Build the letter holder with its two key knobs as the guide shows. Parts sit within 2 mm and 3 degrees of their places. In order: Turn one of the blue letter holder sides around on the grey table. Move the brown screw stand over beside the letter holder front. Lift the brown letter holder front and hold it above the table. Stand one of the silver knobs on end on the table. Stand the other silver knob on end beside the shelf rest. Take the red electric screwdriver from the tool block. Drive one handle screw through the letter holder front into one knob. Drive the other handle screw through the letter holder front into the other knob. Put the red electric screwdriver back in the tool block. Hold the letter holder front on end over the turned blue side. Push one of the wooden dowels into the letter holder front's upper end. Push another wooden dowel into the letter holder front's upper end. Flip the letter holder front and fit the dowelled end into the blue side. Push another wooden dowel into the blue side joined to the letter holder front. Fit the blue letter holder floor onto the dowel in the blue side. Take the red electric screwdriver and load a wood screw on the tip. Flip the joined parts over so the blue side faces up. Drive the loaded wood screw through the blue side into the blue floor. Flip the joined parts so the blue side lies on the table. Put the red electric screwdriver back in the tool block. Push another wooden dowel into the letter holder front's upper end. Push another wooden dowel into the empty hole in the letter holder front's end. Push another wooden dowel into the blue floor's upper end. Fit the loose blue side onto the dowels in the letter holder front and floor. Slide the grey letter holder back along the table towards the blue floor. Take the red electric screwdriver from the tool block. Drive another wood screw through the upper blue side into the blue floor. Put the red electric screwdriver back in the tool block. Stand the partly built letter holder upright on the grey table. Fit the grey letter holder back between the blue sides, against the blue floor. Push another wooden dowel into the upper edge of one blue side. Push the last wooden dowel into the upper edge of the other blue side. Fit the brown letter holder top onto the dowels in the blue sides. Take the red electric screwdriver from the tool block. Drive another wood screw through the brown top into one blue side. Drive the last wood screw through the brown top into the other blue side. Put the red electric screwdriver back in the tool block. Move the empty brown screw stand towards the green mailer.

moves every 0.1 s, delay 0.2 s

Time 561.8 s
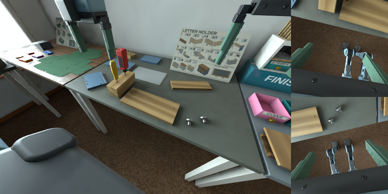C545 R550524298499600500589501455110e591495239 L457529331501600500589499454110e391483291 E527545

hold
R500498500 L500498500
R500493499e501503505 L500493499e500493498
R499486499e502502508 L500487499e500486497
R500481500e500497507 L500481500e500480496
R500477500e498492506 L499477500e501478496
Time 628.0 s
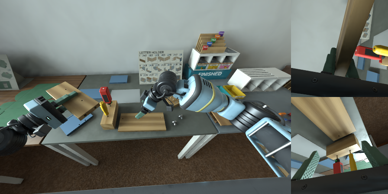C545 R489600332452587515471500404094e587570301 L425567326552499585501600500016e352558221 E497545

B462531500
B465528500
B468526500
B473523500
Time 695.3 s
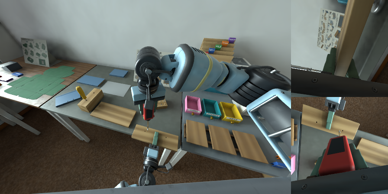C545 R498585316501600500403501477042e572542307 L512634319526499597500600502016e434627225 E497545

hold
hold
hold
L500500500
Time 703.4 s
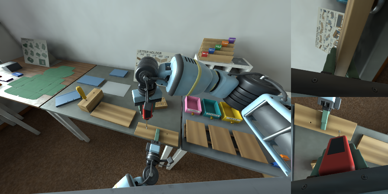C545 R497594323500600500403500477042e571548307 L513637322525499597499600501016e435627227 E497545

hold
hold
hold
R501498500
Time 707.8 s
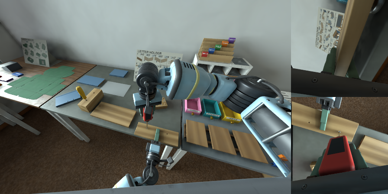C545 R497599323500600501403500477042e572550307 L513637322525499597499600501016e435627227 E497545

hold
hold
hold
R500506499
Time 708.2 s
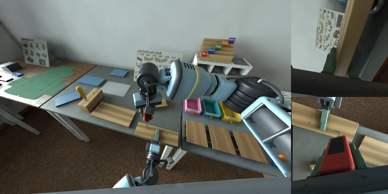C545 R497599323500600501403500477042e572550307 L513637322525499597499600501016e435627227 E497545

hold
hold
hold
hold
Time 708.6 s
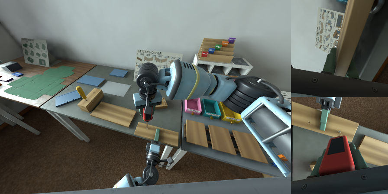C545 R497599323500600501403500477042e572550307 L513637322525499597499600501016e435627227 E497545

R501506499
hold
hold
hold
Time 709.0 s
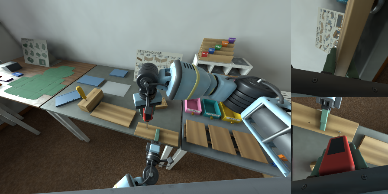C545 R497599323500600501403500477042e572550307 L513637322525499597499600501016e435627227 E497545

R500506499
hold
hold
hold
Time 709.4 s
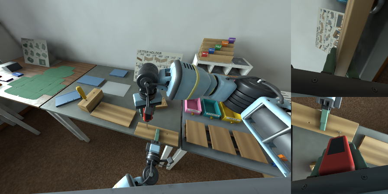C545 R497599323500600501403500477042e572550307 L513637322525499597499600501016e435627227 E497545

R501506499
hold
hold
R500506499
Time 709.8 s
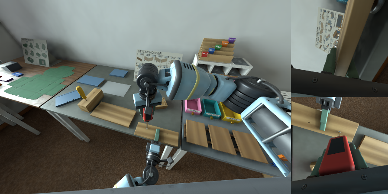C545 R497599323500600501403500477042e572550307 L513637322525499597499600501016e435627227 E497545

hold
hold
hold
R501506499
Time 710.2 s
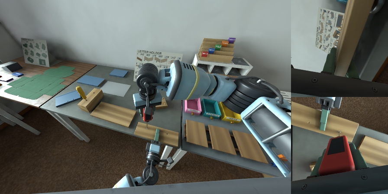C545 R497599323500600501403500477042e572551307 L513637322525499597499600501016e435627227 E497545

hold
hold
R500506499
hold
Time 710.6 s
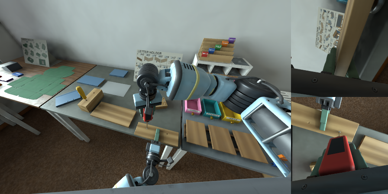C545 R497600323500600501403500477042e572551307 L513637322525499597499600501016e435627227 E497545

hold
hold
R501506499
hold
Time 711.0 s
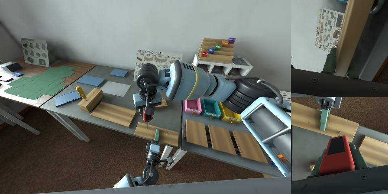C545 R497600323500600501403500477042e572551307 L513637322525499597499600501016e436627227 E497545

hold
R500506499
hold
hold
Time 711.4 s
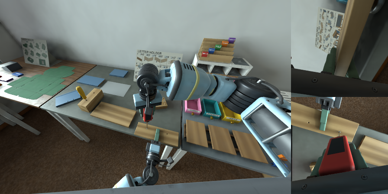C545 R497600323500600501403500477042e572551306 L513637322525499597500600501016e435627227 E497545

hold
R501507499
hold
R501506499
